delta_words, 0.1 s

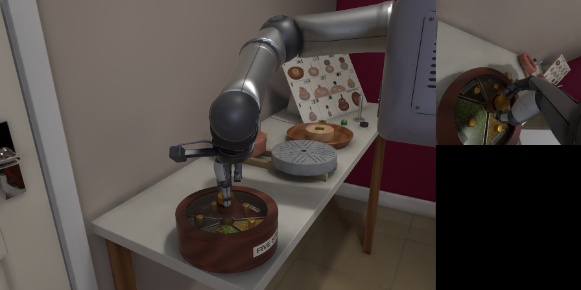R -1 318 573, -1 100 0, -4 0 100, 35, tips 12 15 105, 20 63 106, 6 63 105, -8 34 54. Base. Camera 418, -2 36 93, 100 5 0

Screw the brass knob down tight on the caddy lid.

R up 1 ccw 2 close 1t500500500i500500500m500500500r500499502 B500500500
